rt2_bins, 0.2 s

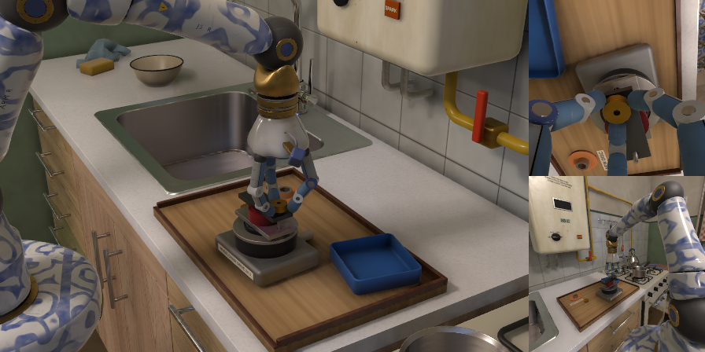R 518 -14 139, 0 0 -100, -90 43 0, 25, tips 0 -21 146, 18 10 146, -18 11 147. Base. Camera 308 -961 660, 17 88 -44, 98 -20 -2

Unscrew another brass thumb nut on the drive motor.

0 128 128 128 128 128 61 205 128 127 128 129 128 128 127 128 127 128 128 128
